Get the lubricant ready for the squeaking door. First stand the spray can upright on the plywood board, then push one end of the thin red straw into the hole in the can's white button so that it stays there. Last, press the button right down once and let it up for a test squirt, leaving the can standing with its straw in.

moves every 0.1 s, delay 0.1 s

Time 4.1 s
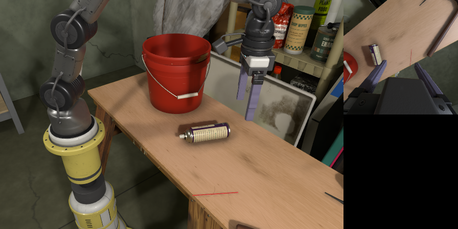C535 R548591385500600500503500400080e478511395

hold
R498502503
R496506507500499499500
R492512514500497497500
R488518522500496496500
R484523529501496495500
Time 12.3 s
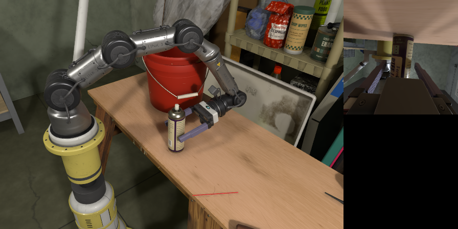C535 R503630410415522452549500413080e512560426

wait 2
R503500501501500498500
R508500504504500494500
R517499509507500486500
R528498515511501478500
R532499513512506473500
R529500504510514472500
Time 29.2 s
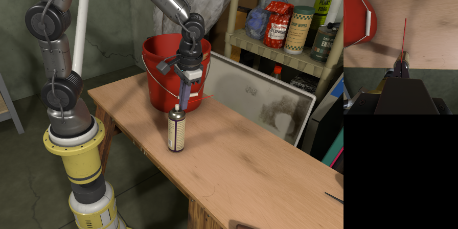C535 R511610414493599512549514414001e458503403

R498509500502500497500
R498509500503500496500
R497509500504500496500
R497509500503500496500
R497509500502500497500
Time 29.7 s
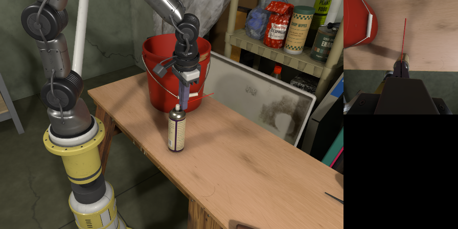C535 R511610414500599516550514415001e454503402

hold
R498505500
R498501501500499501500
R498500501
R499500500
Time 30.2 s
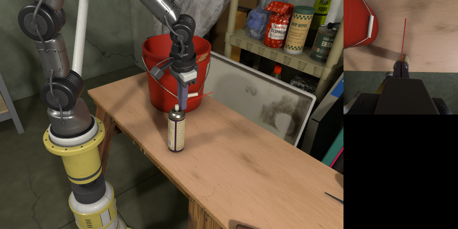C535 R510610414502598518551514415001e452502402

R500500499495501498500
R501500499489501496500
R501500500489500498500
R501500500492501502500
R501501499494501504500
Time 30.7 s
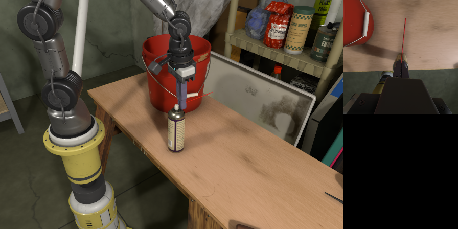C535 R510610414505600506550503414001e451502404

R500501499496500504500
R500501500
hold
hold
hold
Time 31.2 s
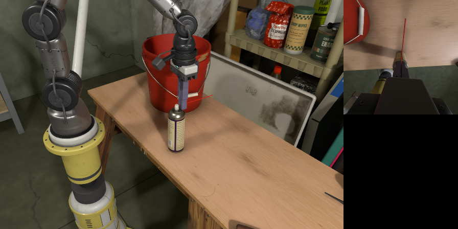C535 R511610414500600500550500413001e454502405

R499501500507500505500
R498501501513500508500
R498505501510500505500
R499510500
R498511500501500500500
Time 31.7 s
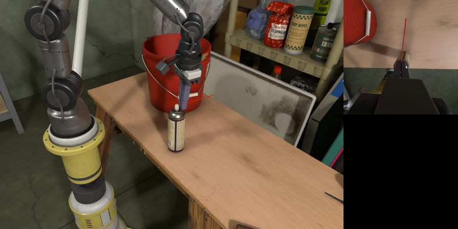C535 R510610414494599512549514414001e457503403

R497511500502500499500
R497511500503500497500
R498511500503499496500
R497511500503499495500
R496511500503500496500
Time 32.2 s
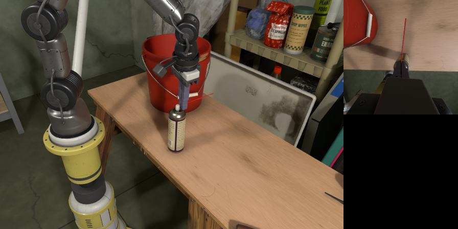C535 R511610414500599516550514415001e455503403

R497511500502500498500
R497510500
R497506501501499500500
R497502501
R498500500
